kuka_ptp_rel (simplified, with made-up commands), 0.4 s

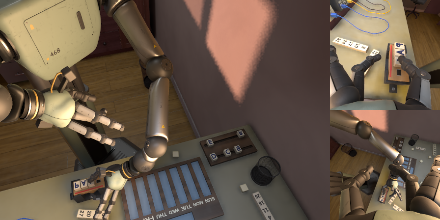R joints 92 77 -62 140 -56 27 -173, 391 -123 510, 18 73 -66, 97 -24 0, 36, tips 0 -38 145, 23 103 128, 0 16 147, -23 103 128. L joints 52 -3 -84 55 -57 25 105, 362 -242 111, -49 -71 -49, -83 56 2, 40, tips 0 41 145, 23 -103 128, 0 -17 147, -23 -103 128. Torso joints 934. Base. Camera 743 -308 974, -36 48 -80, 80 60 0

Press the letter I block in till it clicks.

R: PTP_REL {A1 -0.13, A2 -0.51, A3 -0.02, A4 -0.45, A5 0.02, A6 -0.24, A7 1.83}
R: GRIP(36.0)
L: PTP_REL {A1 0.02, A2 0.39, A3 0.40, A4 0.99, A5 -0.22, A6 -0.50, A7 0.43}
L: GRIP(22.6)
L: SET_thumb({thumb_x 0.0, thumb_y -4.4, thumb_z -1.3})
